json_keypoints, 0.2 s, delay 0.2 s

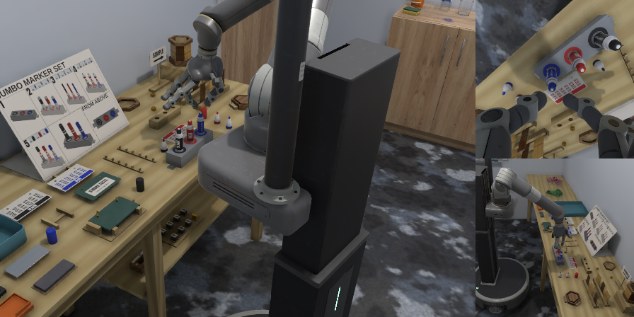R 546 -249 974, 19 -4 -98, 47 88 5, 23, tips 0 -24 176, 30 124 157, 0 23 178, -30 115 165. Camera -494 801 1717, 53 -64 -55, -75 -66 4
{"arm": {"points": [523.3, -244.0, 1091.3, 535.8, -268.0, 972.4, 555.9, -230.0, 974.6], "thumb": [0.0, -23.8, 176.1], "index": [30.3, 124.2, 156.9], "middle": [0.0, 22.6, 178.3], "ring": [-30.3, 115.5, 164.8]}}

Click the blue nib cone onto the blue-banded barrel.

{"arm": {"points": [533.1, -334.8, 1080.5, 540.1, -360.6, 961.6, 566.5, -327.2, 963.5], "thumb": [0.0, -23.6, 176.1], "middle": [0.0, 22.3, 178.3], "ring": [-30.3, 121.6, 160.0]}}
